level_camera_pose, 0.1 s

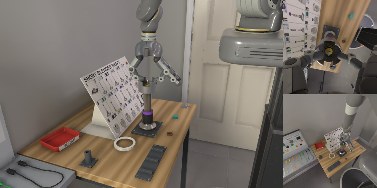R 25 311 905, -2 100 1, 98 2 -19, 37, tips 0 -29 158, 30 124 158, 0 31 160, -30 124 158. Base. Camera 1326, -1 38 93, 100 1 0
R506578476498600501598502481037t500500500i500500500m500500500r500500500 B500500500

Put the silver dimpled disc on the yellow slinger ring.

R506573477498600501598502481032t500502500m500496500
